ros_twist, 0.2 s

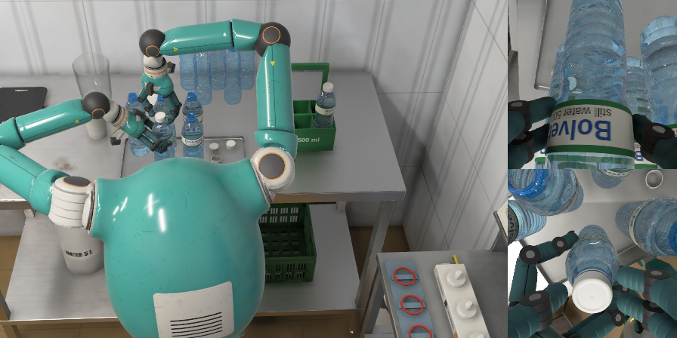R 362 6 236, 0 0 -100, -58 -82 0, 37, tips 0 -28 145, 12 26 146, -12 27 146. L 362 9 150, 12 -69 -71, 98 17 -1, 52, tips 0 35 145, 12 -34 146, -12 -34 146. Base. Camera -1000 69 1384, 68 -17 -71, -21 -98 3

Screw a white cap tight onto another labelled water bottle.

right_twist: {linear: {x: 0.002, y: -0.001, z: 0.000}, angular: {x: 0.00, y: -0.01, z: 0.02}}
right_gripper: {position: 0.037}
right_thumb: {thumb_x: 0.000, thumb_y: 0.000, thumb_z: 0.000}
right_index: {index_x: 0.000, index_y: 0.000, index_z: 0.000}
right_middle: {middle_x: 0.000, middle_y: 0.000, middle_z: 0.000}
left_twist: {linear: {x: 0.000, y: 0.000, z: 0.000}, angular: {x: 0.00, y: 0.00, z: 0.00}}
left_gripper: {position: 0.037}
left_thumb: {thumb_x: 0.000, thumb_y: 0.000, thumb_z: 0.000}
left_index: {index_x: 0.000, index_y: 0.000, index_z: 0.000}
left_middle: {middle_x: 0.000, middle_y: 0.000, middle_z: 0.000}
cmd_vel: {linear: {x: 0.000, y: 0.000}, angular: {z: 0.00}}
